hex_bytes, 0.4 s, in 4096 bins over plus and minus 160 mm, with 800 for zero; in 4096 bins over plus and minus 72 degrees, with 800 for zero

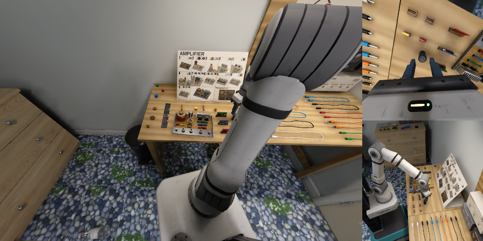R 310 483 471, 0 100 0, -91 0 -41, 37. Base. Head -14 50. Camera 552, 0 77 64, 100 0 0

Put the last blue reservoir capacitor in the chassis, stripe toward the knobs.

8038008357FC7FD8EDA91800800800800800
